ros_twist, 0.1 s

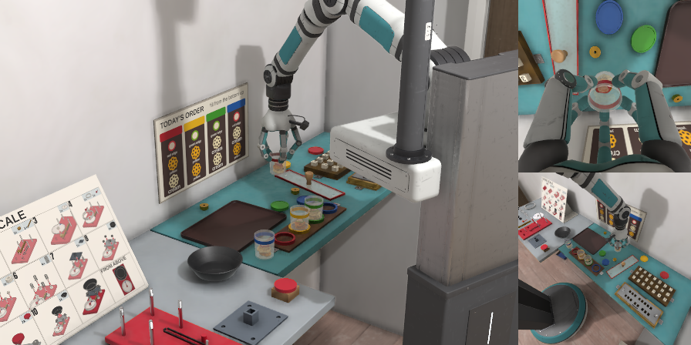R 692 4 124, 1 0 -100, 58 81 0, 48, tips 0 -32 146, 30 -10 146, 19 26 146, -19 26 146, -30 -10 146. Base. Camera -1065 1154 971, 78 -48 -40, -53 -85 -1

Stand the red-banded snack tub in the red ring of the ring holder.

twist: {linear: {x: -0.106, y: 0.061, z: 0.093}, angular: {x: 0.04, y: 0.06, z: 0.15}}
gripper: {position: 0.033}
thumb: {thumb_x: 0.000, thumb_y: 0.000, thumb_z: 0.000}
index: {index_x: 0.000, index_y: 0.000, index_z: 0.000}
middle: {middle_x: 0.000, middle_y: 0.000, middle_z: 0.000}
ring: {ring_x: 0.000, ring_y: 0.000, ring_z: 0.000}
little: {little_x: 0.000, little_y: 0.000, little_z: 0.000}
cmd_vel: {linear: {x: 0.000, y: 0.000}, angular: {z: 0.00}}
